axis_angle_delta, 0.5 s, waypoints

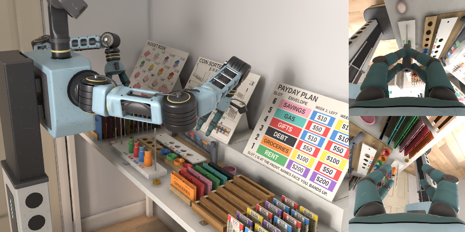R 438 -292 251, -27 32 -91, -77 -64 0, 60, tips 19 -38 131, 19 38 131, -19 38 131, -19 -38 131. L 353 228 247, -4 -34 -94, 99 -13 1, 0, tips 19 7 130, 19 -6 130, -19 -17 131, -19 16 131. Base. Camera -395 -1441 788, 49 80 -34, 85 -52 0

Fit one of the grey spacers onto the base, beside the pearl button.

right gripper: 6.0; thumb: 0.0 -0.1 0.0; index: 0.0 0.0 0.0; middle: 0.0 0.0 0.0; ring: 0.0 -0.1 0.0
left position: 0.2 0.1 -9.5; rotation: -0.64 0.77 -0.04 0.7; thumb: 0.0 -0.2 -0.1; index: 0.0 0.3 -0.2; middle: 0.0 0.4 -0.1; ring: 0.0 -0.5 -0.1
base: 0.0 0.0 0.0
